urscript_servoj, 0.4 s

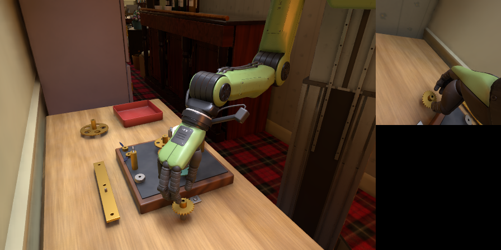R joints 12 -2 86 -59 -3, 564 -137 72, 3 0 -100, 100 5 3, 27, tips 15 26 124, 24 68 126, 6 68 125, -10 40 66. Torso joints 818. Base. Camera 864 145 430, -67 -59 -44, -67 74 1
servoj([0.2120, -0.0320, 1.4940, -1.0343, -0.0496])
rq_move(184)
set_thumb([0.015, 0.026, 0.124])
set_index([0.024, 0.068, 0.126])
set_middle([0.006, 0.068, 0.125])
set_ring([-0.010, 0.040, 0.066])
set_torso([0.818])
set_base([0.000, 0.000, 0.0000])

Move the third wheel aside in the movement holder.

servoj([0.1204, 0.0649, 1.7510, -1.1992, 0.1038])
set_index([0.024, 0.069, 0.126])
set_base([0.000, 0.000, 0.0002])
